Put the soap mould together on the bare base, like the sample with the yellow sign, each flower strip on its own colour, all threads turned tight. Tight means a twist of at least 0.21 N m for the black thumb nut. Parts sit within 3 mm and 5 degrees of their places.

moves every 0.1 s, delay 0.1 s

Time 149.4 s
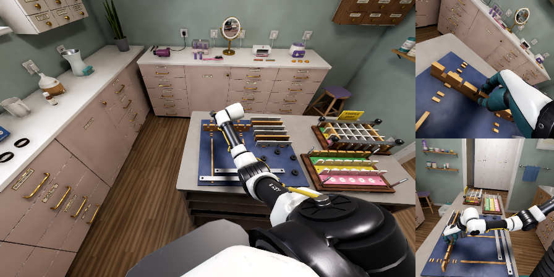C548 R525655414500600505500495600007t515535626i524557626m506557626r490540566l479539560e537615308 E474548

Rt501516494i499492497m500496497r500500497l500500497
Rt502521492i498490496m500493495l501500497
Rr500500497
Rr500500497l501501498
Rt502518493l500500498
Rr500500497l500500498
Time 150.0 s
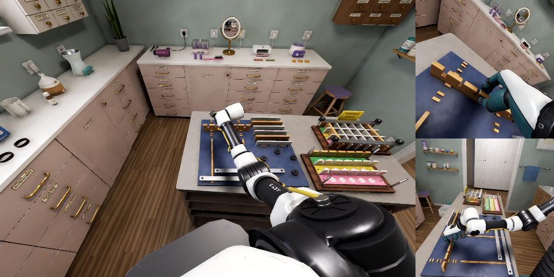C548 R525655414500600505500495600005t515538624i524557626m507558625r490540561l479540555e537615308 E474548

Rr500500497l500500498
hold
R500494499r500501498l500501498
R500489499
R500482499
R499478498r499501498l500501499
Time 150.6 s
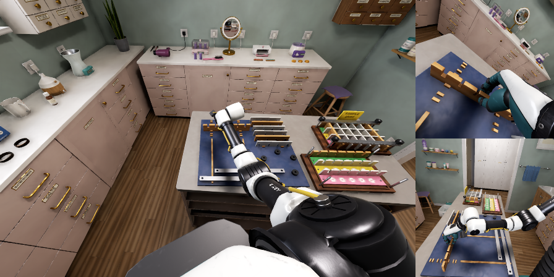C548 R525653414500600505500495600005t515538624i524557626m507558625r490541558l479541552e538615308 E474548

R499470499
R499463499
R500456499
R500456498
R500461498
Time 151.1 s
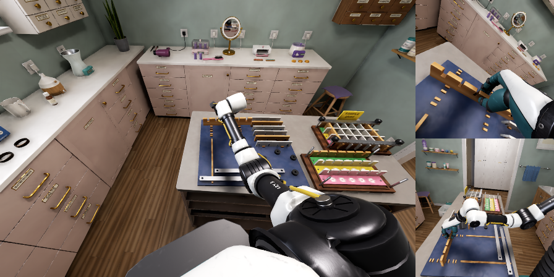C548 R525638414500600505500495600005t515538624i524557626m507558625r490542556l478542551e538612311 E474548

R499470498
R499480499
R499489499
hold
hold
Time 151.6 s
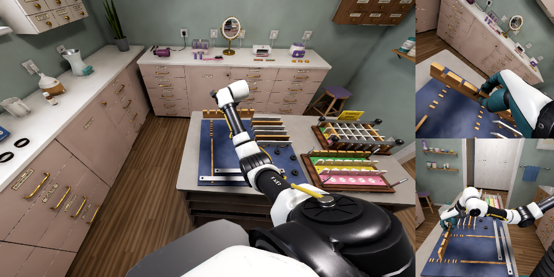C548 R525628414500600505500495600005t515538624i524557626m507558625r490542556l478542551e538610314 E474548

hold
hold
B500500497
B498499488
B497498475
B495497461
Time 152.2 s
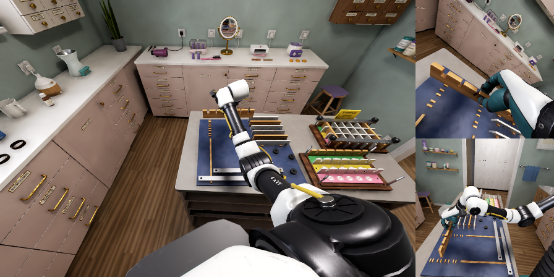C548 R525628414501600505500495600005t515538624i524557626m507558625r490542556l478542551e539610313 E474548

B493496449
B491496438
B491495430
B490495425
B489494420
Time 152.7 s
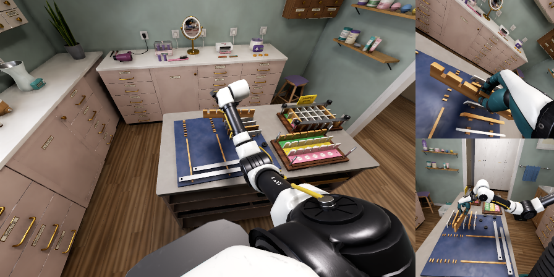C548 R525628414500600505500495600005t515538624i524557626m507558625r490542556l478542551e538610313 E474548

B489495419
B489495421
B490495426
Rt503518493r500501500l500500499 B491495433
B492496442
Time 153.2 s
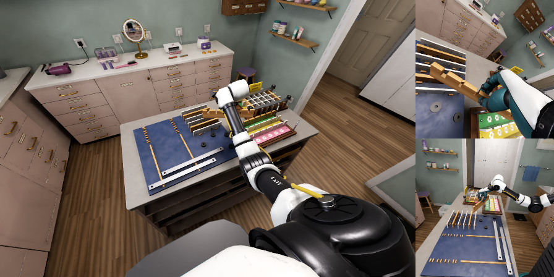C548 R524628414500600505500495600005t515538624i524557626m507558625r490542556l478542551e538610314 E474548

B494497453
B496498465
B497498479
hold
hold
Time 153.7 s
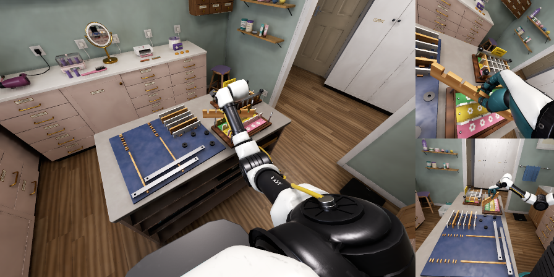C548 R524628414500600505500495600005t516538624i524557626m507558625r490543556l478542551e538610314 E474548

hold
hold
hold
hold
hold
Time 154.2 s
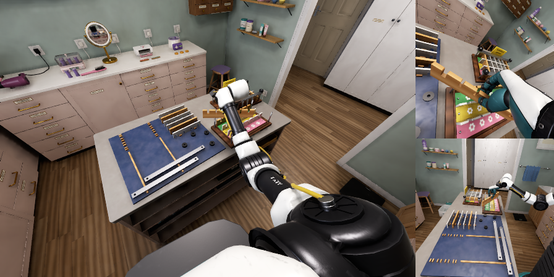C548 R525628414500600505500495600005t516538624i524557626m507558625r490543556l478542551e538610314 E474548

hold
R506498497500497500500
R514498496500493500500
R525498494500488500500
R534498493500484500500
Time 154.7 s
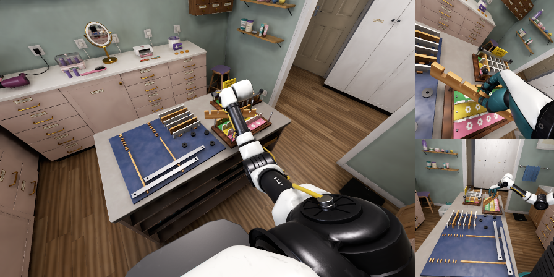C548 R530628413500600505492495600005t516538624i524557626m507558625r490543556l478542551e545610313 E474548

R543498491499480500500
R550498490499476500500
R553498489499474501500
R552499489499475501500
R544507490498479498500
